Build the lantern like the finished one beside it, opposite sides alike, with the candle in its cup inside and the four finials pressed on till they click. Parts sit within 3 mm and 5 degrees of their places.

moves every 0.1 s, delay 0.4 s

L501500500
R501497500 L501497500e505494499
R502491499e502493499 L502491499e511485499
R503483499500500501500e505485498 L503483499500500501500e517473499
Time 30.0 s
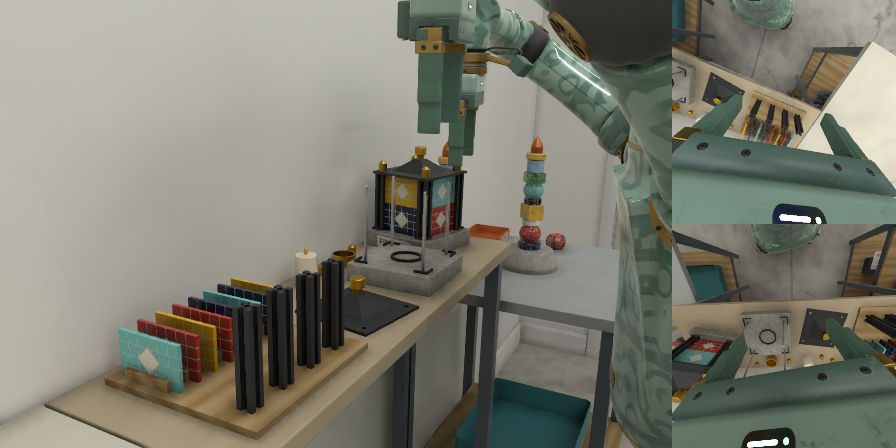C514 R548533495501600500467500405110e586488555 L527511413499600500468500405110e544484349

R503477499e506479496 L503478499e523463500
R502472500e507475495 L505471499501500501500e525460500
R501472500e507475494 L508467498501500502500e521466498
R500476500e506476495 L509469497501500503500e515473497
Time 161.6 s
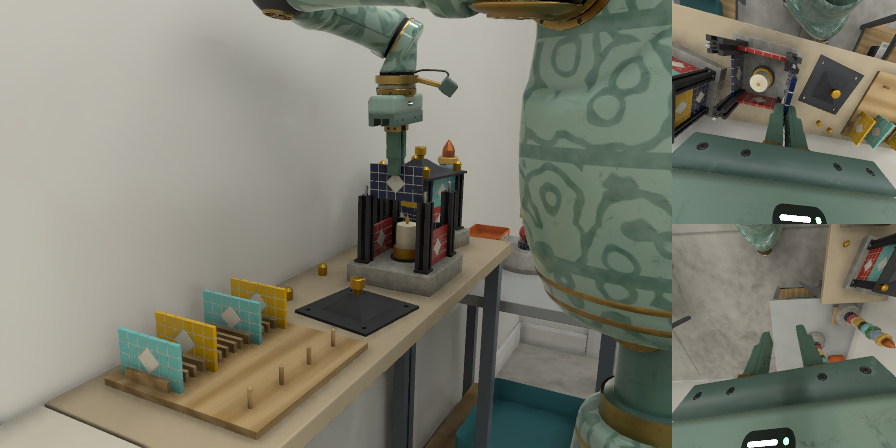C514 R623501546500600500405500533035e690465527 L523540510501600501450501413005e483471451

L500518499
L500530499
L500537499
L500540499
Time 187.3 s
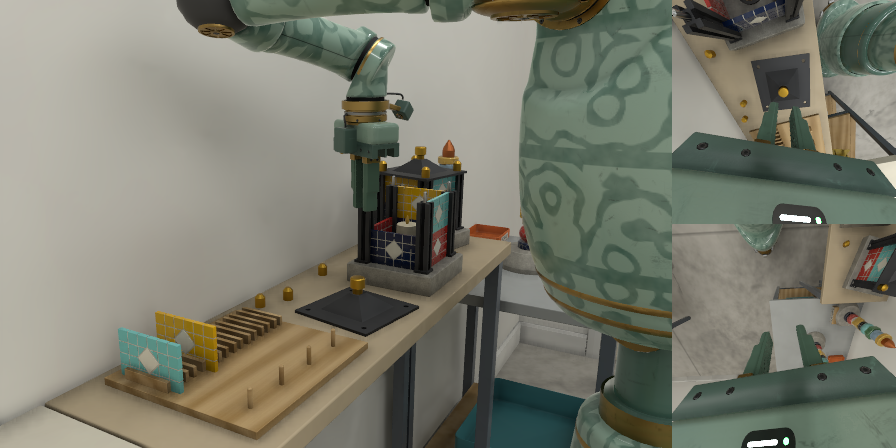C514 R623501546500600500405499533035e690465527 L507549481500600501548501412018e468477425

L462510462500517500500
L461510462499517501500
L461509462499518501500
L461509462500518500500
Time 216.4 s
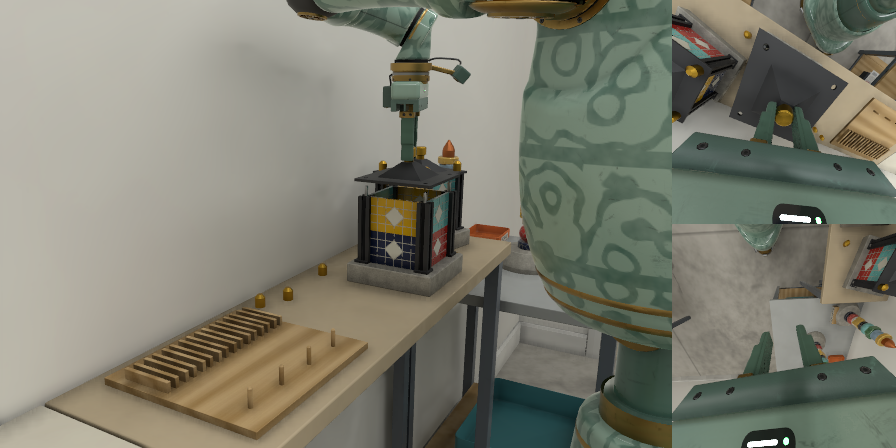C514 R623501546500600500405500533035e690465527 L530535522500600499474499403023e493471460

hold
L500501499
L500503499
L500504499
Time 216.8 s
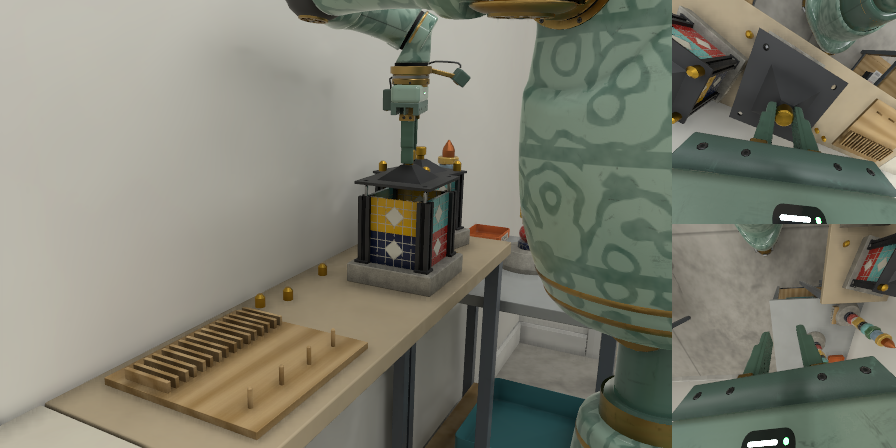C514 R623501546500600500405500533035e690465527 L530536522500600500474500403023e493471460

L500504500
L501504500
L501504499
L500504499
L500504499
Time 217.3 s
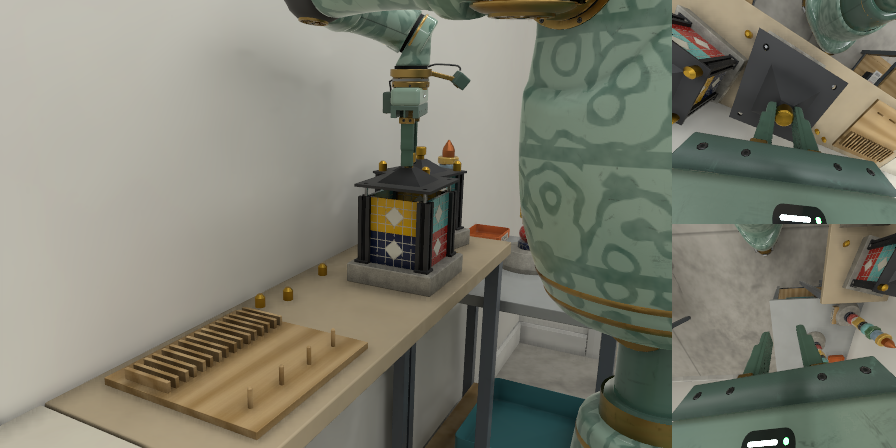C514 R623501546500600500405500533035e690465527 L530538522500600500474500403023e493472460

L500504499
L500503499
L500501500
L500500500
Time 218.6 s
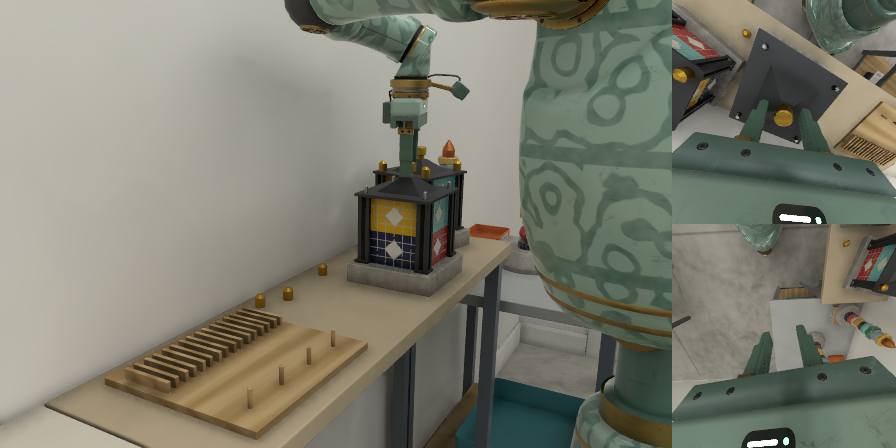C514 R623501546500600500405500533035e690465527 L530542522500600500474500403044e494475461

L496465497500500501500e495480495
L486469492501502501500e489483491
L472487485501505502500e479492481
L462509479501507502490
L458525476501508503500
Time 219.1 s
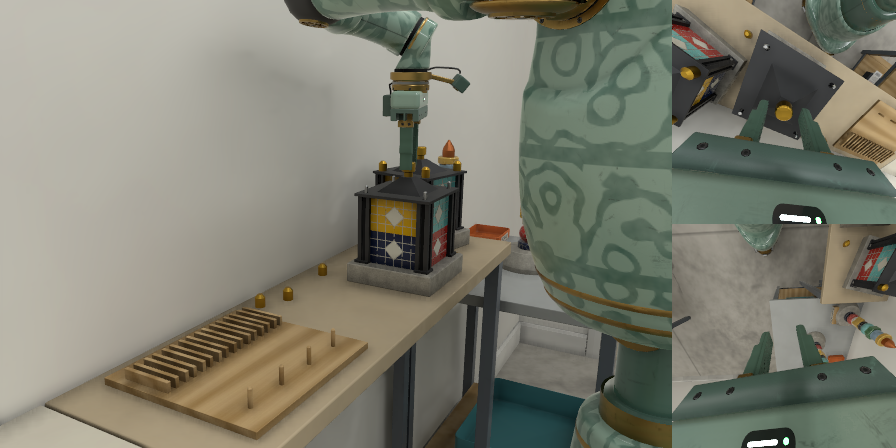C514 R623501546500600500405500533035e690465527 L530537522500600500474500403044e493472460

L459533476501507503500
L460534477501507503500
L461534477501507503500
L461535477501508503500
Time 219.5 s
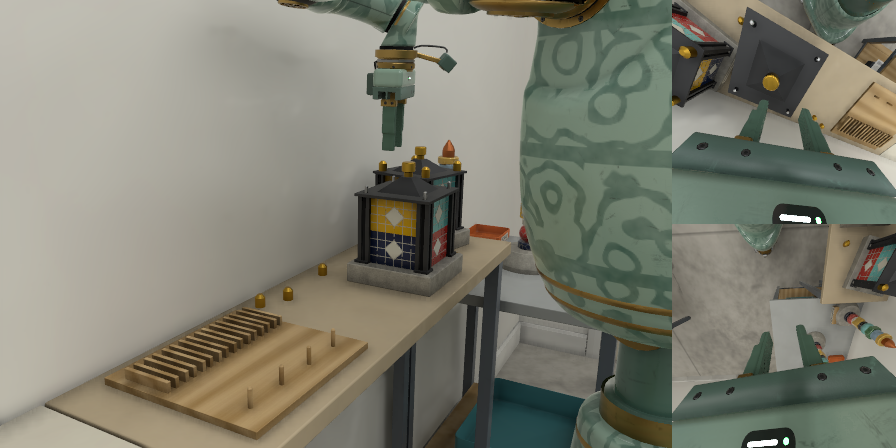C514 R623501546500600500405499533035e690465527 L520531517497600502468501405038e486468453

L460534477501508502500
L460534477501507502500
L463536479501506503500
L467540481501506503500
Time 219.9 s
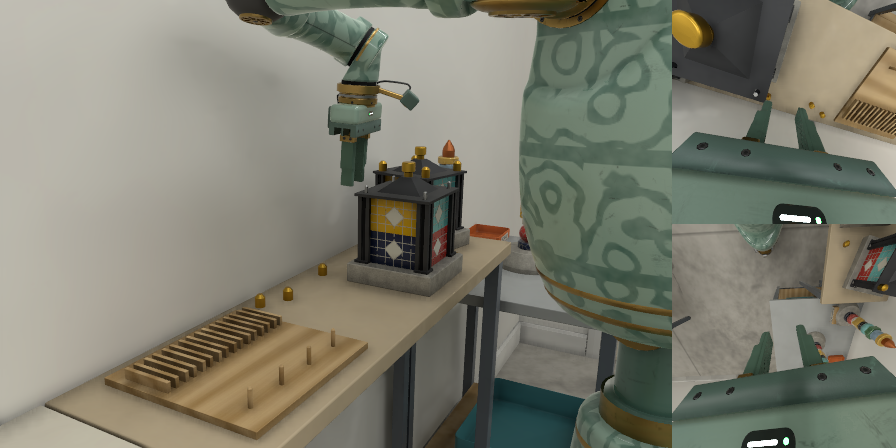C514 R623501546500600500405499533035e690465527 L503545507493600504458501409034e476474441

L474543485501505502500
L483543490501503501500
L491536494
L497524498
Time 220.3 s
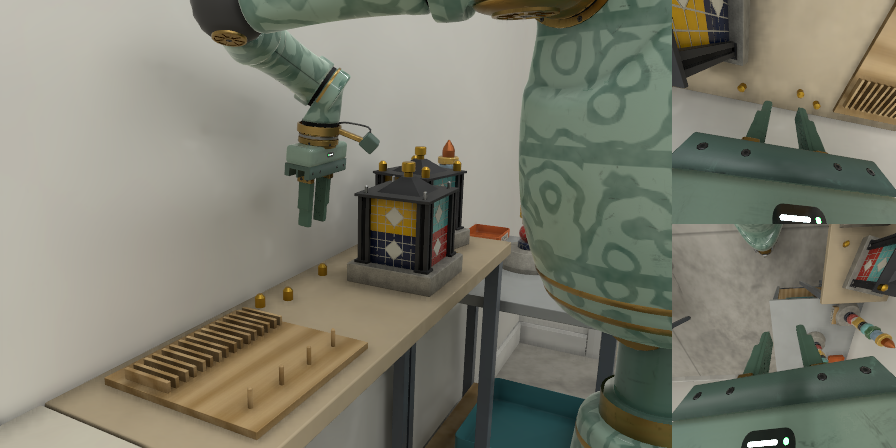C514 R623501546500600500405499533035e690465527 L487560498491599506449501414034e471480430

L500512499
L501504500
hold
hold
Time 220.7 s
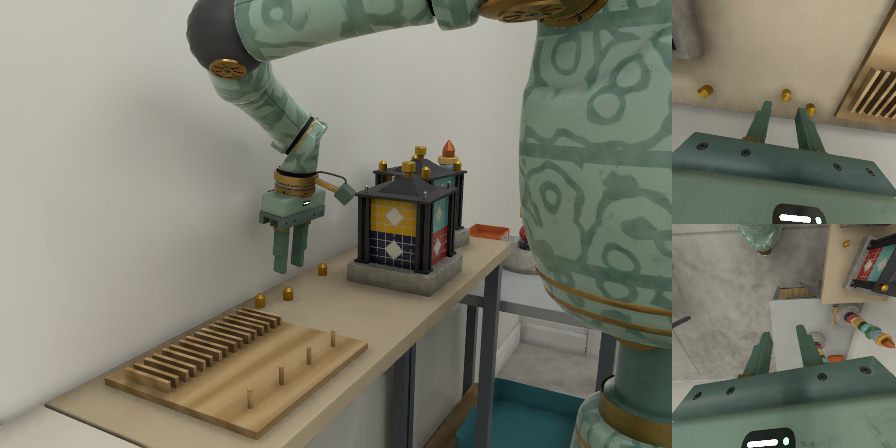C514 R623501546500600500405500533035e690465527 L478577493489599507445500417034e471489427

hold
hold
hold
hold
L499507499500501501500
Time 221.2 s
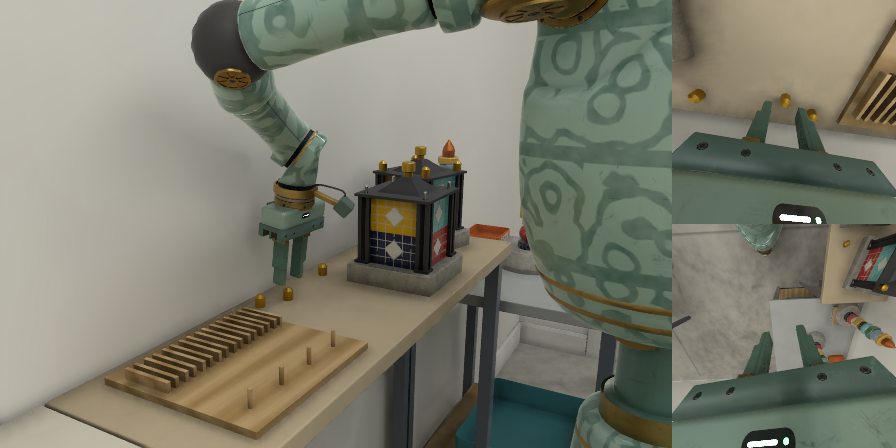C514 R623501546500600500405500533035e690465527 L478581493489599508445500417034e471491428

L499515499
L500518498
L500515499
L500510499
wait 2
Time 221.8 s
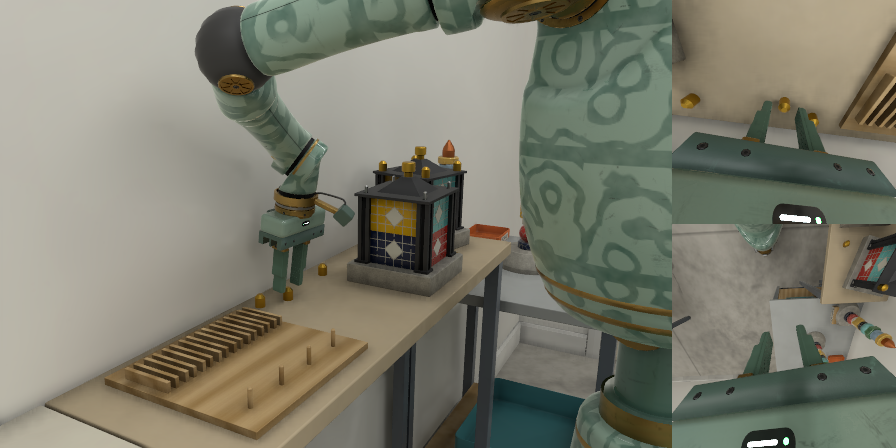C514 R623501546500600500405500533035e690465527 L478585493488599507444500417034e472492428

hold
L500499500500500500466
hold
hold
hold
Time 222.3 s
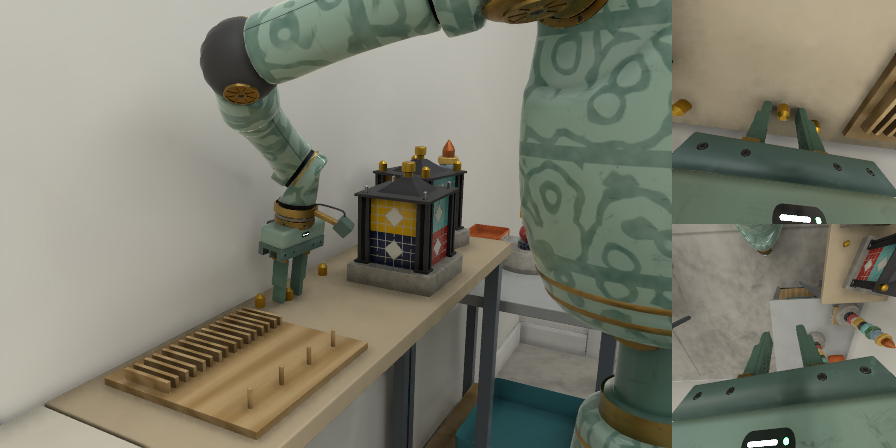C514 R623501546500600500405500533035e690465527 L478588493488599508444500417034e473495429

L501496500
L501488500
L502477500
L505466501
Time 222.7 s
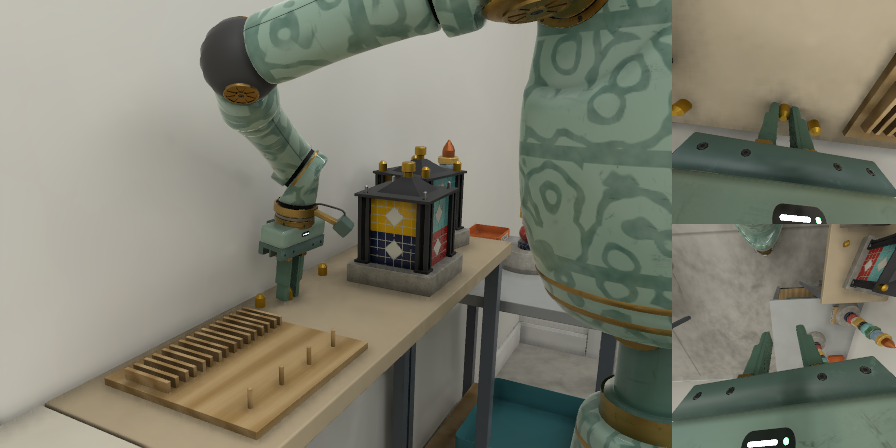C514 R623501546500600500405500533035e690465527 L478588493488599508444500417015e473495429

L512460502500501500500
L520458504500502500500
L529460505500503500500
L538463506499504499500
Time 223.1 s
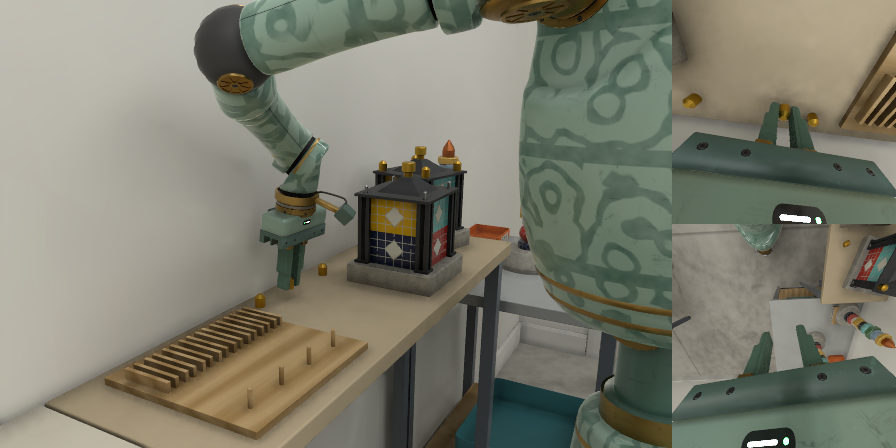C514 R623501546500600500405500533035e690465527 L479582493488599508444500417015e472492428

L545467507499504499500
L548471509500504500500
L549473509500505500500
L549473509500505499500
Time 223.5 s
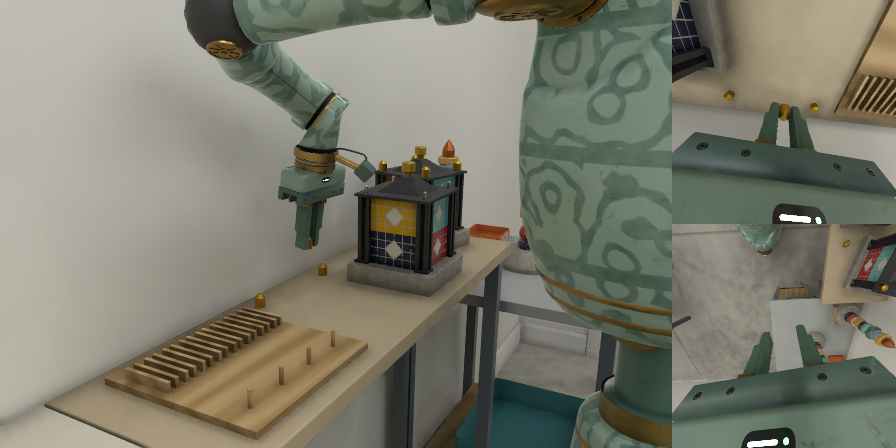C514 R623501546500600500405500533035e690465527 L488565495488599509441500419015e470483428

L549473508500505499500
L549473508500505500500e518490527
L545475508500504500500
L541477507500504499500
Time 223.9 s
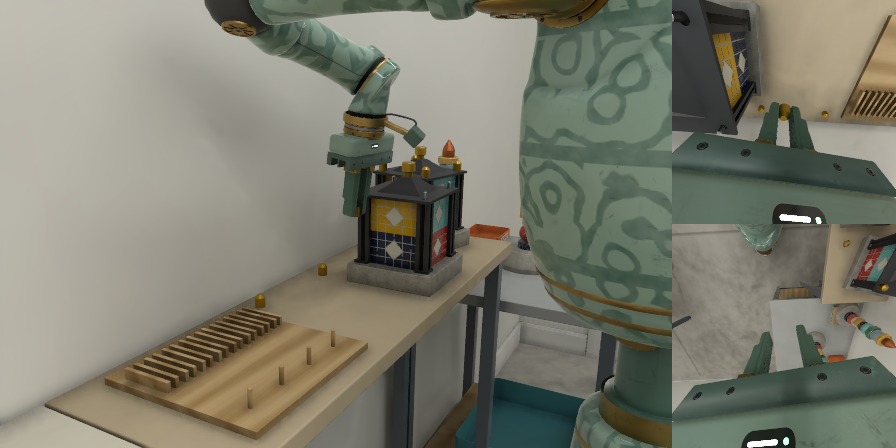C514 R623501546500600500405500533035e690465527 L508553499489599509436500423015e473476436

L531484506500503499500
L519495503
L508502501
hold
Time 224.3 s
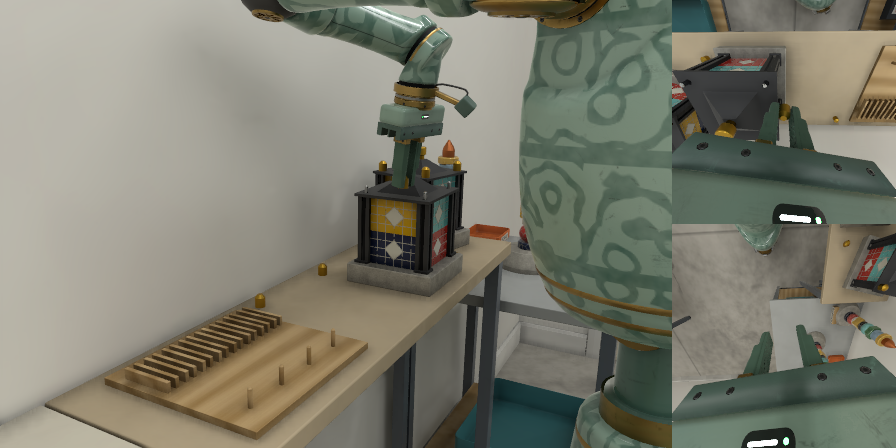C514 R623501546500600500405500533035e690465527 L528542502490599510431500427015e481471448

hold
hold
hold
hold
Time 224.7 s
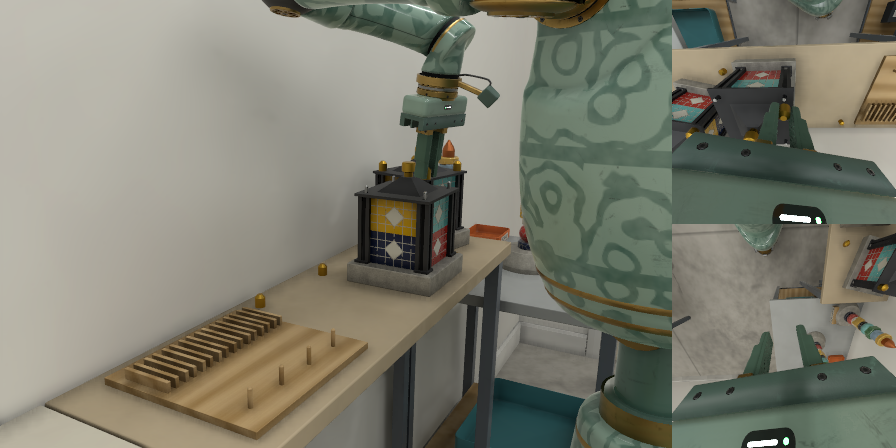C514 R623501546500600500405500533035e690465527 L535540504490599510430500429015e485470453

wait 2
L501501500
L501503500500500501500
L501504500
L500505500500500501500
L500505499
L500505499
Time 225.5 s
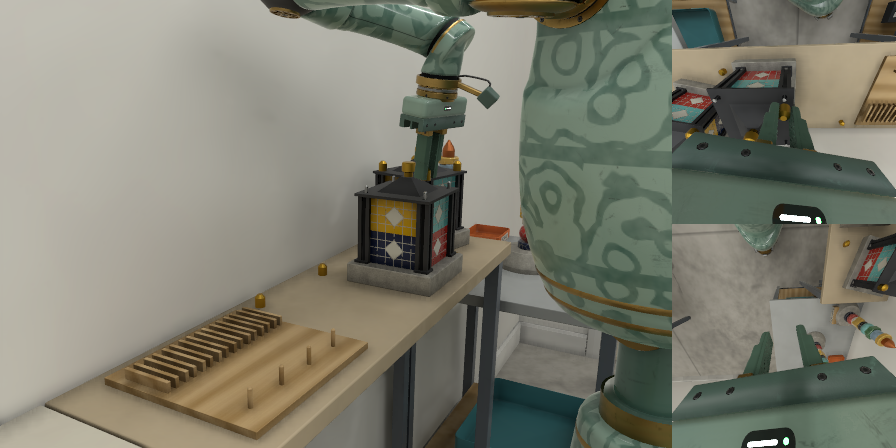C514 R623501546500600500405500533035e690465527 L535540504490599510430501429015e485470453

L501505500
L501505500
L500504500
L500505499
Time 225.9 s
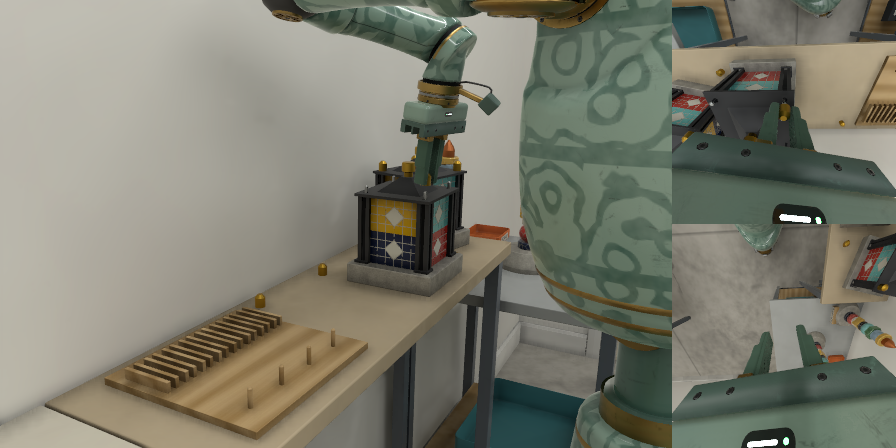C514 R623501546500600500405500533035e690465527 L535542504489599510430500429015e486471454

L500505499
L500505499
L500505499
L500505500
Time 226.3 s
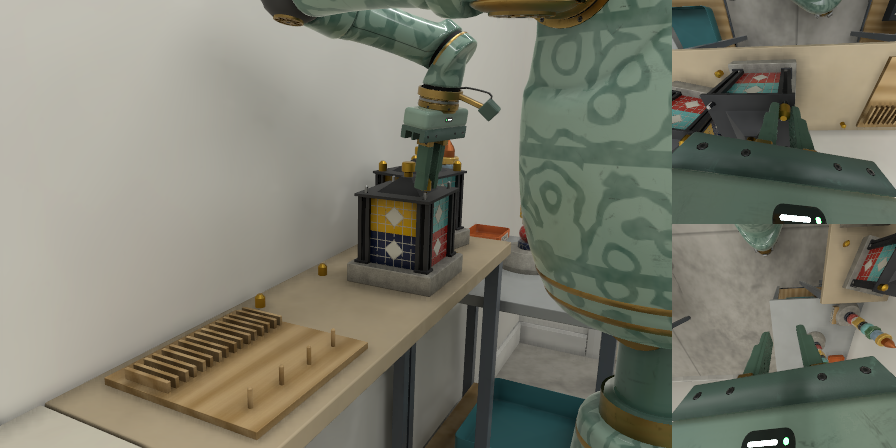C514 R623501546500600500405500533035e690465527 L535544504489599510430500429015e486472454

L500504500
hold
hold
hold
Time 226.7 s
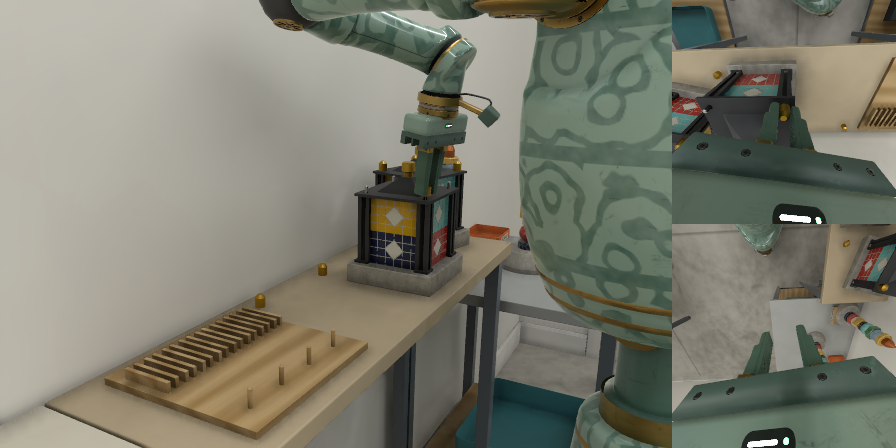C514 R623501546500600500405500533035e690465527 L535547504489599510430500429015e486474454

L500503499
L500507499
L500511499
L500513499
L500513499
hold
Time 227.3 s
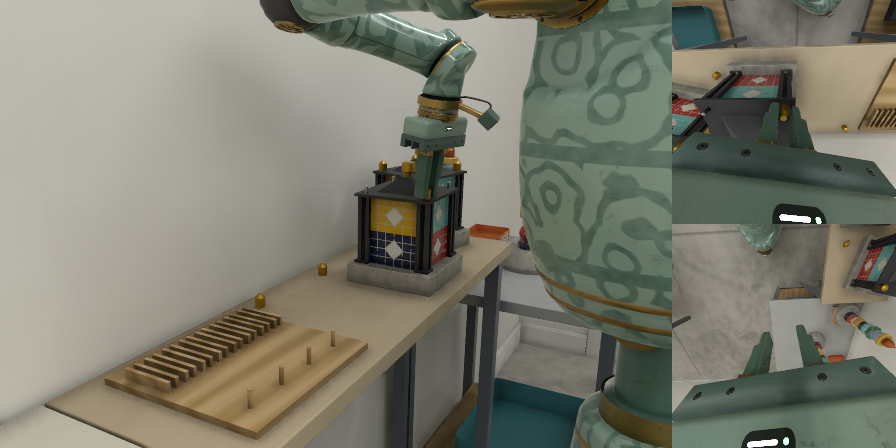C514 R623501546500600500405500533035e690465527 L535548504489599510430500429015e487475454

hold
L500508499
L500504499
L500501499
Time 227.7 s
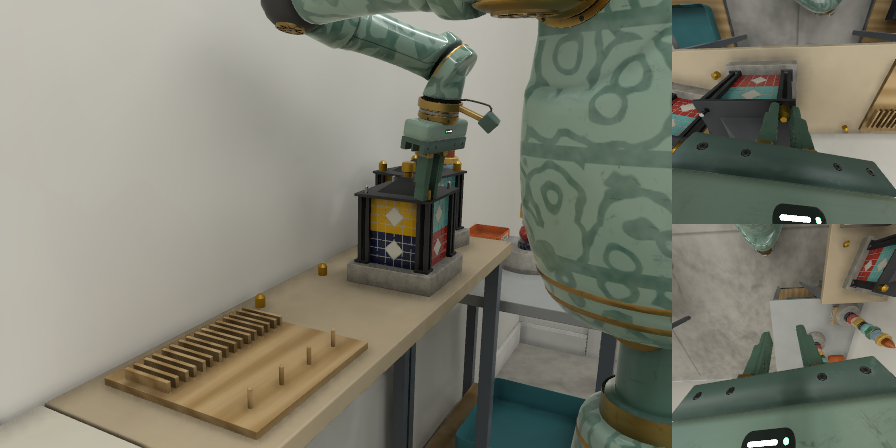C514 R623501546500600501405499533035e690465527 L535549504489599511430500429015e487475455

L500498499
hold
hold
hold
hold
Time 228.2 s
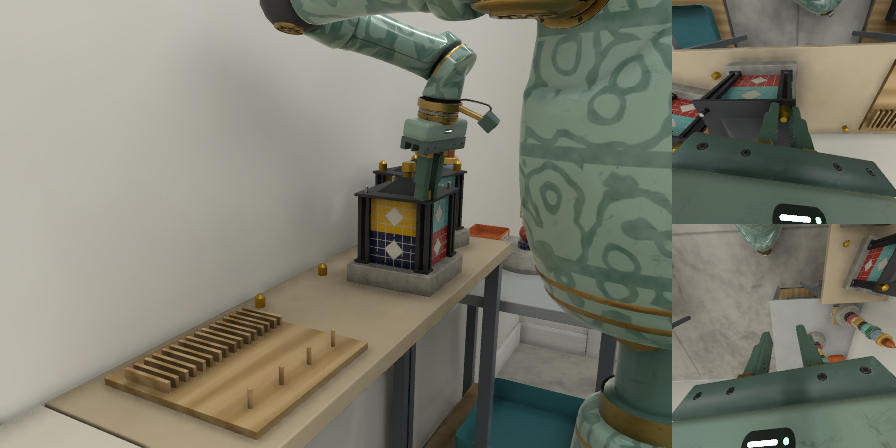C514 R623501546500600500405500533035e690465527 L535549504489599511430500429015e487475454

hold
L500499499
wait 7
L500500499500500500518
hold
hold
hold
L500498500
L500490500
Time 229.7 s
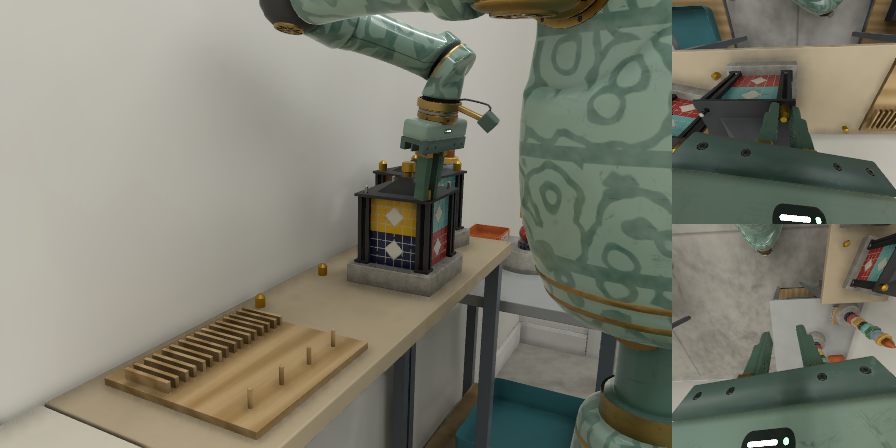C514 R623501546500600500405500533035e690465527 L535549504490599510430500429015e486475454

L499481500
L495471498500500501500
L487470496501499502500
L472488493502498503500
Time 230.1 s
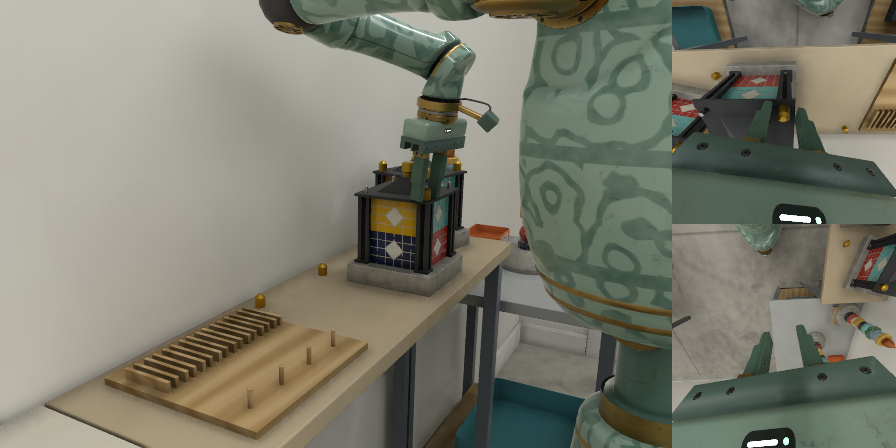C514 R623501546500600500405500533035e690465527 L535548504489599510430500429033e486475454

L459511489503497503500
L453525487503496504500
L453529487503496504500
L455529487503496504500
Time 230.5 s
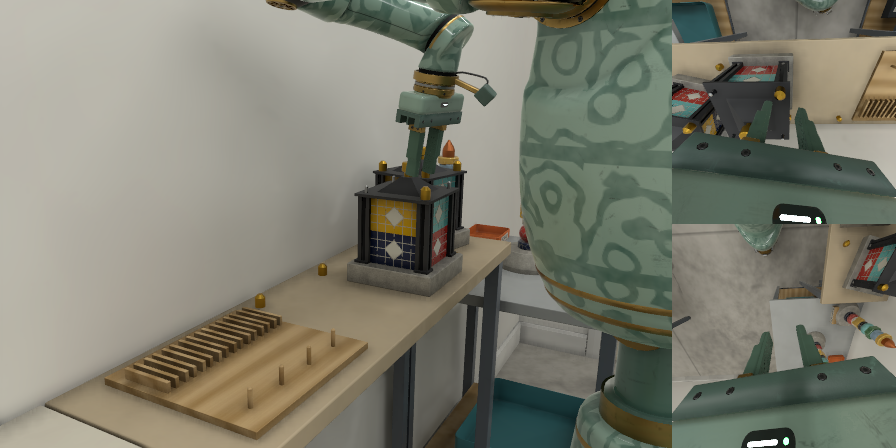C514 R623501546500600500405499533035e690465527 L531537503488599512430500428033e485468452

L456529487503497504500
L455530487504497505500
L454530488504496505500
L455529488504496504500
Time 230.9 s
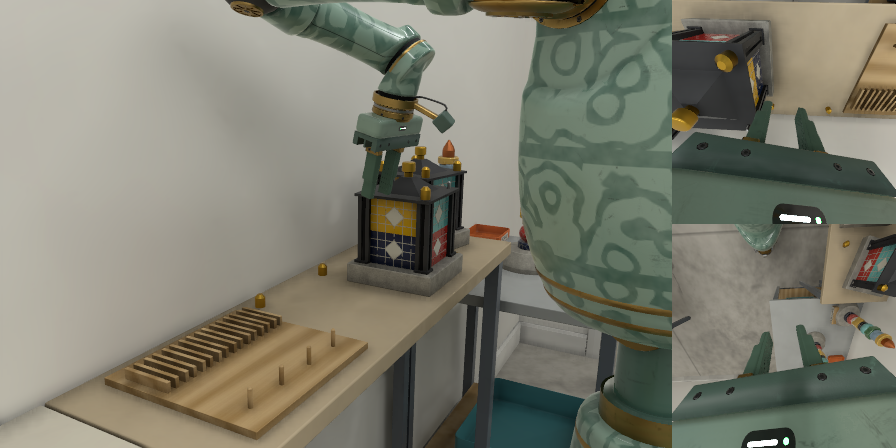C514 R623501546500600500405500533035e690465527 L512548498482597515434499425033e476470441

L455529487503496504500
L455529487503497504500
L456529488504497504500
L461527489503497504500
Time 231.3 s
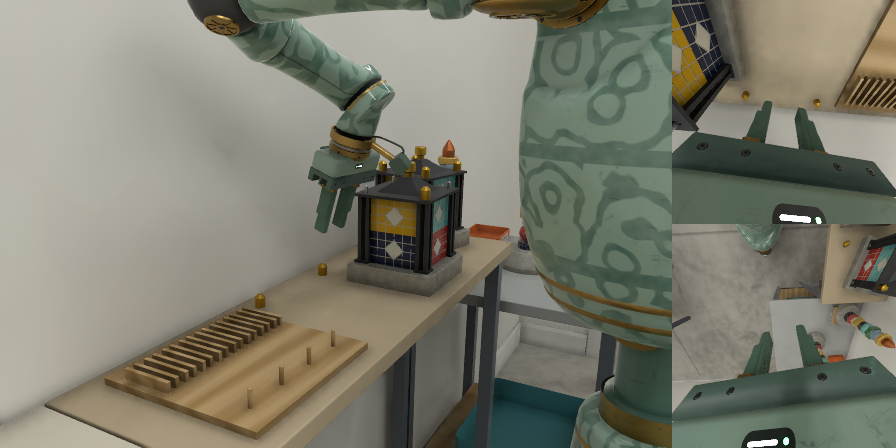C514 R623501546500600500405499533035e690465527 L493560493475595518439499421033e470476430

L469523491503497503500
L482518495
L493512498
L499505500500500501500
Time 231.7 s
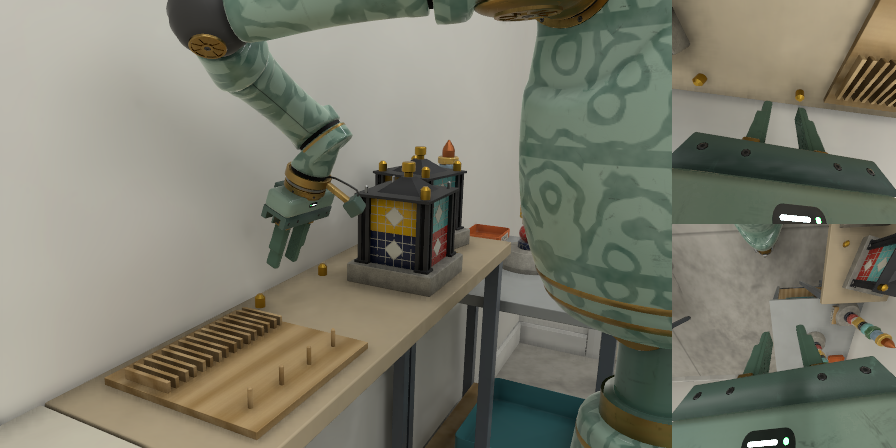C514 R623501546500600500405499533035e690465527 L474573488469593522442500418033e467483420

hold
hold
hold
hold
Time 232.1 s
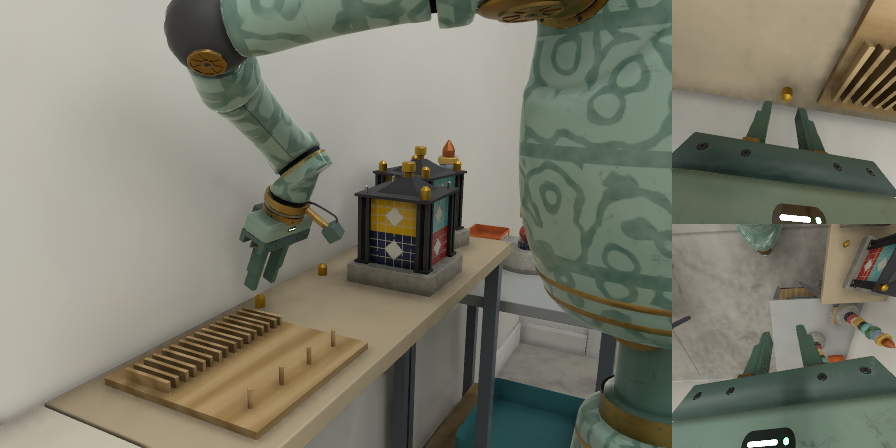C514 R623501546500600500405500533035e690465527 L467580486467592523444500417033e467487417

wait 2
L499504500
L498509499
L499513499
L500515500
L500513500
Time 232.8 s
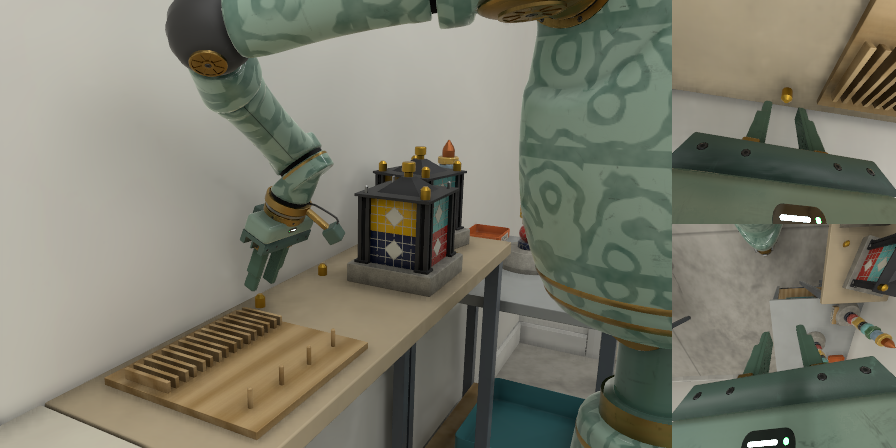C514 R623501546500600500405500533035e690465527 L467580486466591522444500417033e467487418

L500510499
L501505499
hold
hold
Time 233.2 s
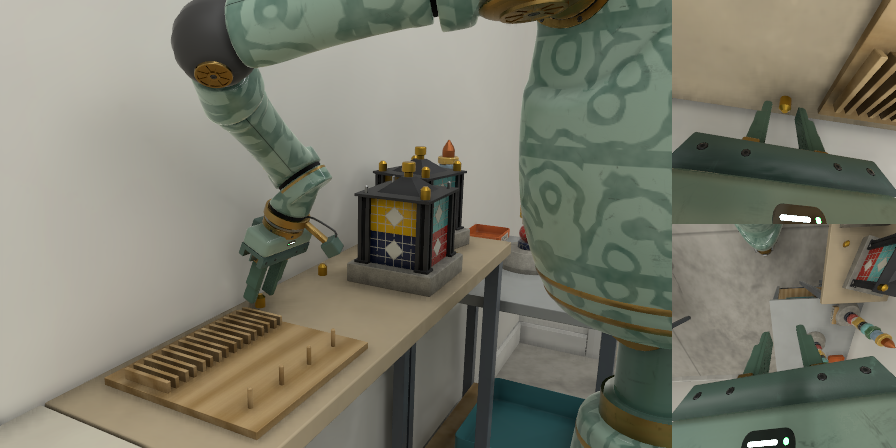C514 R623501546500600500405500533035e690465527 L467585486466591522444499417033e468490419

hold
L500500500501500500466
hold
L500499500500500500500
L500499500
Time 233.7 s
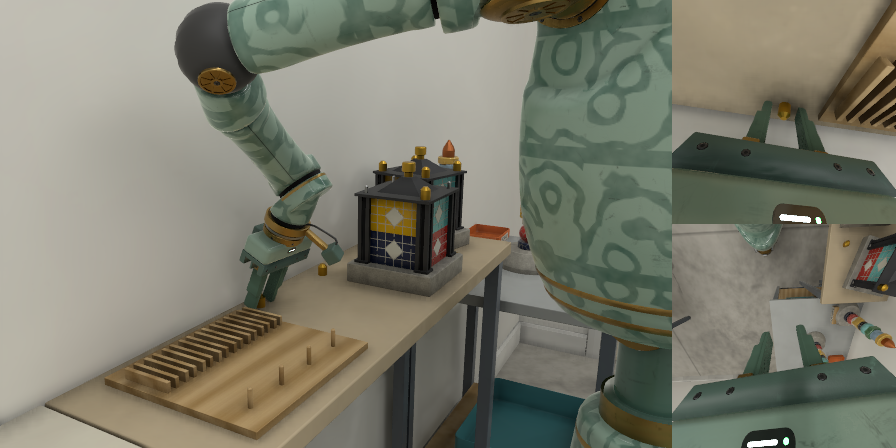C514 R623501546500600500405500533035e690465527 L467587486466591522444500417033e469492419

L500496500
L500490500
L502479502
L506469504
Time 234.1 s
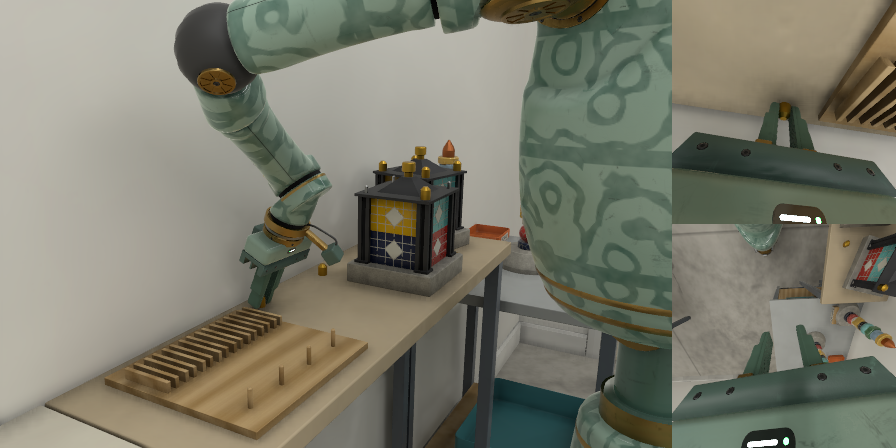C514 R623501546500600500405500533035e690465527 L467587486466591523444500417015e469492419

L514464510500499500500
L523463516
L529465522500498500500
L532467524
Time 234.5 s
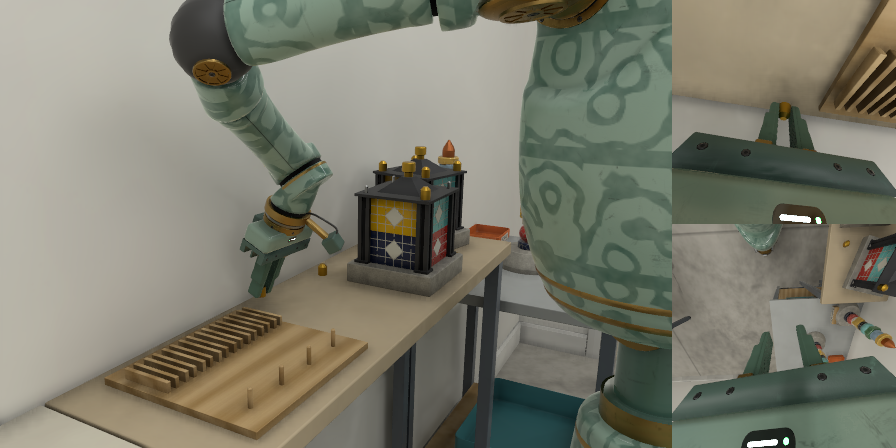C514 R623501546500600500405500533035e690465527 L467581486466591523444500417015e468490418

L534469525499498500500
L534469525499498500500
L535469525500498500500
L535469525
